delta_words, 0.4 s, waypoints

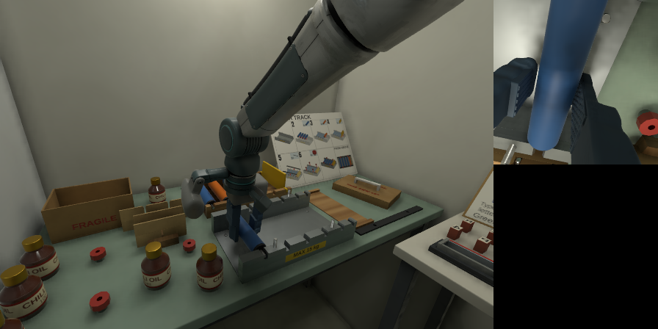R -16 341 442, -5 99 11, -89 0 -45, 38. Base. Camera 377, 1 34 94, 100 -3 0

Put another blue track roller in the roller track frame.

R right 1 up 40 away 9 tipaway 1
